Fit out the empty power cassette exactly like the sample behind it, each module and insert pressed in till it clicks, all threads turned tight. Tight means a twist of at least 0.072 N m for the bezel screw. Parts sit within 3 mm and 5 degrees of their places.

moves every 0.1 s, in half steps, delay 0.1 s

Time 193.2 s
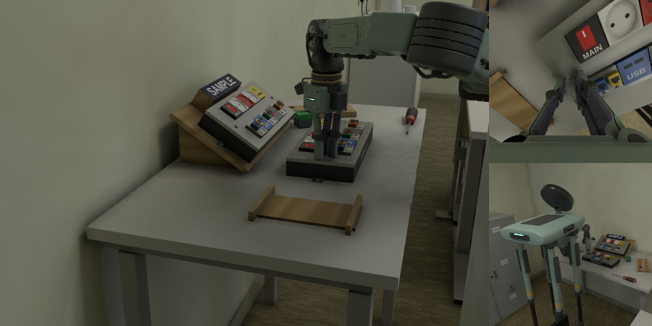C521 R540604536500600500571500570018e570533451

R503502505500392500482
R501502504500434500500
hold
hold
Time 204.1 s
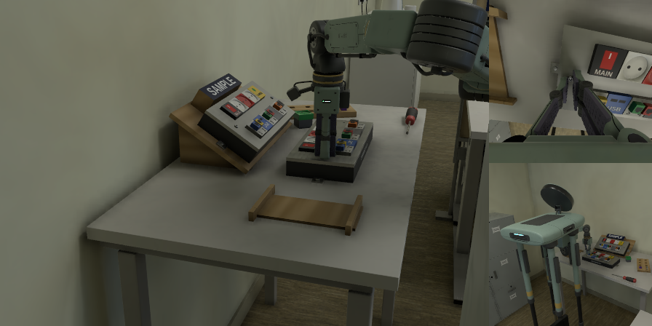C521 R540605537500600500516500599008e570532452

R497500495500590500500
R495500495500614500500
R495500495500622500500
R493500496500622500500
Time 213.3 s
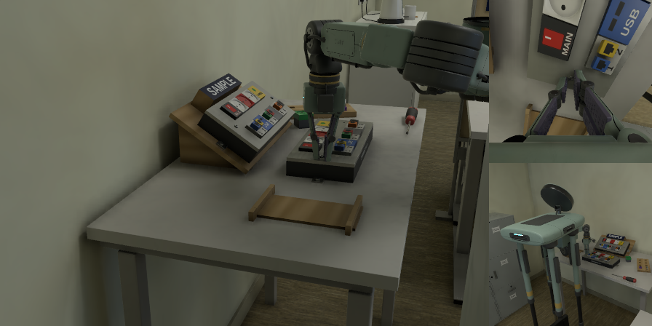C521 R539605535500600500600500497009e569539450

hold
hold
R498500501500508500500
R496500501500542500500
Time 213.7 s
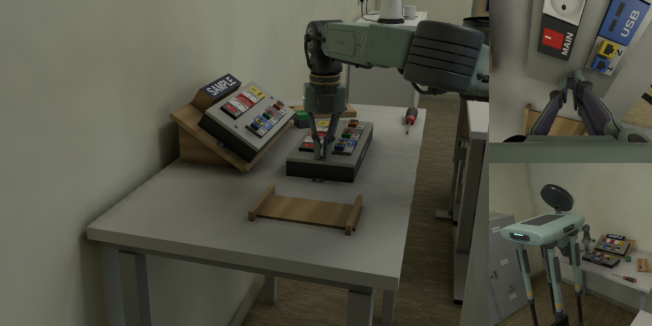C521 R539605535500600500600500497008e569539450

R494500502500582500500
R495500503500608500500
R495500503500616500500
R495500505500620500500
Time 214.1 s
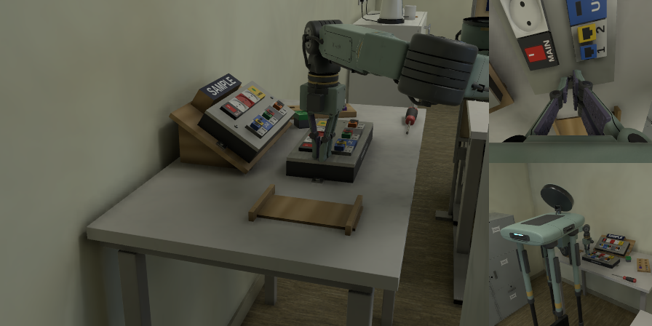C521 R538605536500600500580500441008e567544450

R496500507500622500500
R498500507500622500500
R500502506500620500500
R502502506500620500500
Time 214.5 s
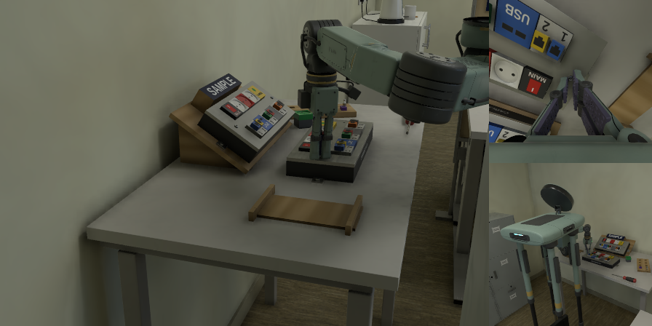C521 R537605537500600500504500400008e564550451

R502502506500620500500
R503502505500610500500
R505502505500598500500
R504502501500560500500
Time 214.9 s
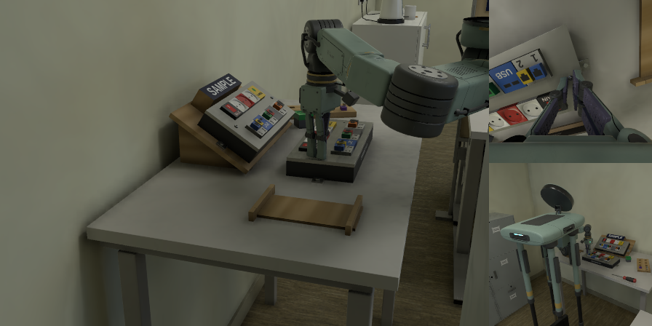C521 R538605538500600500429500430008e562556452

R502502499499522498500
hold
R500502500500500500500
R500500500500500500510
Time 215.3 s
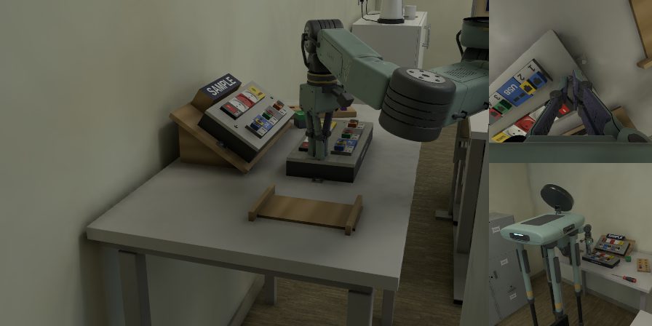C521 R538605538500600500417500443007e562557452

hold
hold
hold
hold
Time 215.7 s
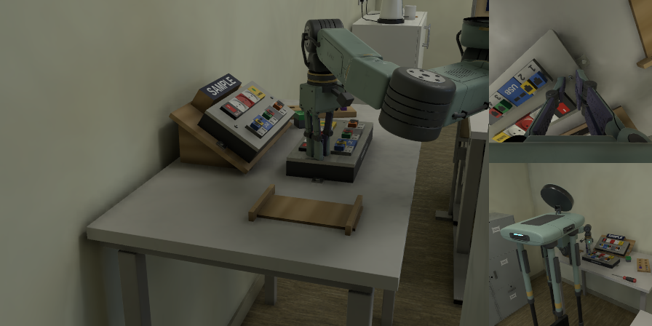C521 R538604538500600500417500444018e562557453

R500500500
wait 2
R499498498500454500500
R497498495500410500500
R497500495500394500500e507482496
R497504495500402500482
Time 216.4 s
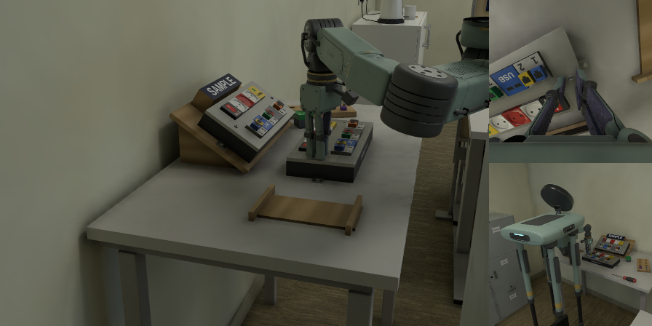C521 R538604538500600500439500421018e562555452

R497504497500438500500
R498502499500474500500
R500502500
hold
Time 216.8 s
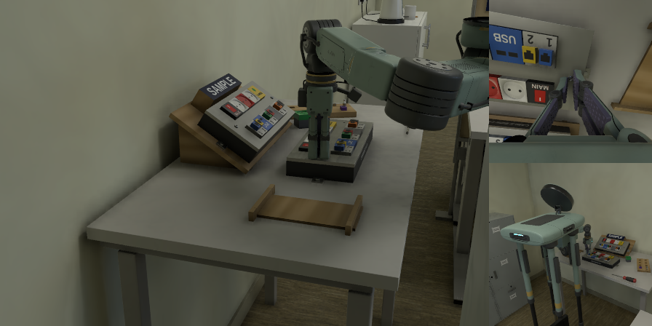C521 R537605537500600500482500402008e563553451

hold
R500502500500508500500
R501502502500546500500
R501502504500586500500
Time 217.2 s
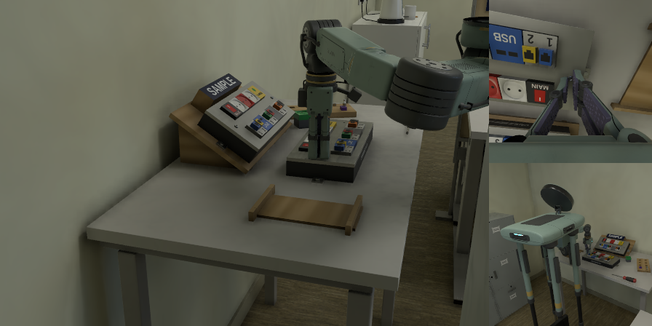C521 R537605537500600500481500402008e563553451

R503502505500606500500
R503502505500600500500
R503502503500564500500
R502502499500526500500
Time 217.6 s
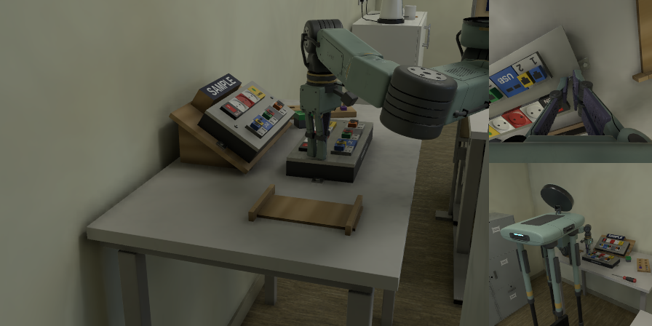C521 R538605538500600500425500434008e562557452

hold
hold
R500500500500500500510
hold
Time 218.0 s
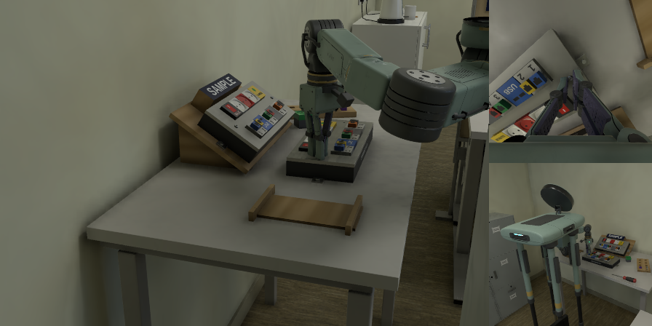C521 R538605538500600500418500443007e562558452

hold
R502500499
hold
hold
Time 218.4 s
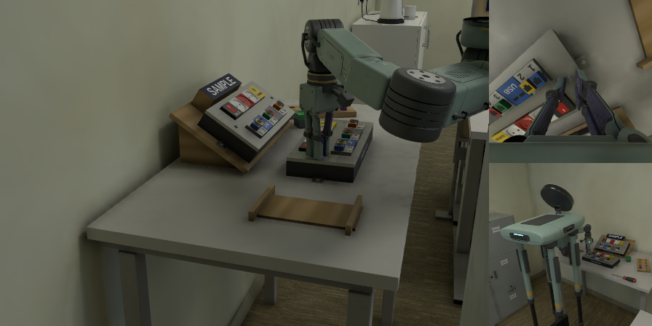C521 R538604538500600500418500443017e562557452

hold
hold
R502482506500498500503
R505462517500490500500
R512456546500472500500
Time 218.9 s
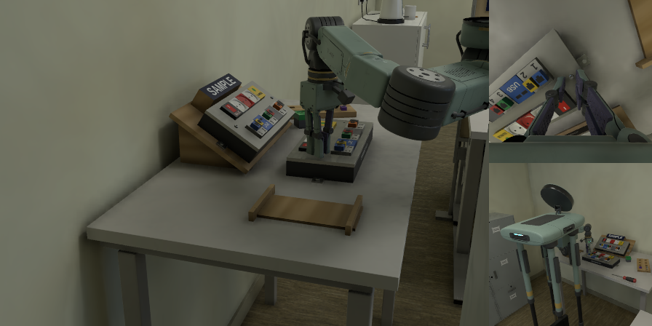C521 R538602539500600500419500442020e561557453

R520460577500454500500
R527468605500438500500
R531474620500428500500
R535482627500424500500
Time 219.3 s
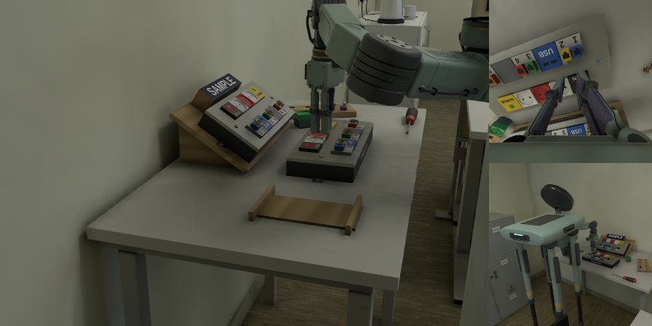C521 R543594557500600499445499417021e551546465

R535486627502422499500
R534488625502424499500
R533490628502422501500e464466631
R533494628502424501500e468488632
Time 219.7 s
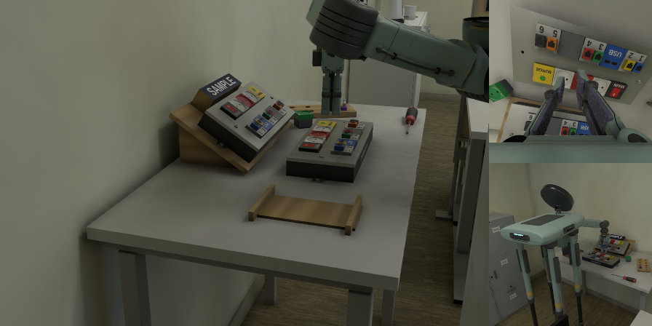C521 R550591583500600499498499400021e539532491

R534498630502422499500e479492634
R533498626502424501500e486504632
R533500628502422501500e497506631
R534504630502422501500e511496629
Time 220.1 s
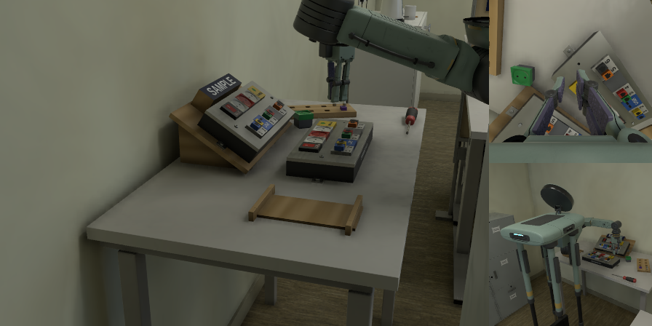C521 R558590611500600499551499414021e535530520

R533506628502422501500e517512628
R533506626502422501500e524520624
R533512626502422501500
R533514626502424501500
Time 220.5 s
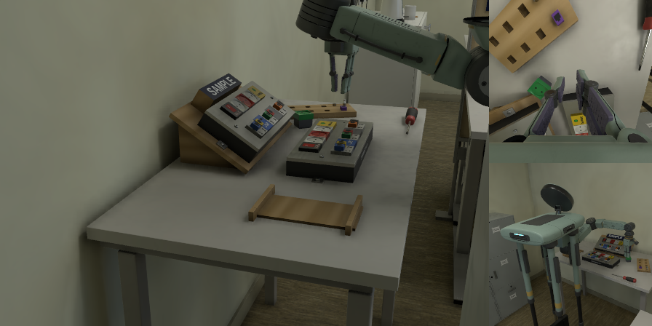C521 R565591638500600499590499456021e538532548

R533518626502426501500
R529524619502428501500
R526528607502434501500
R519528582502450501500
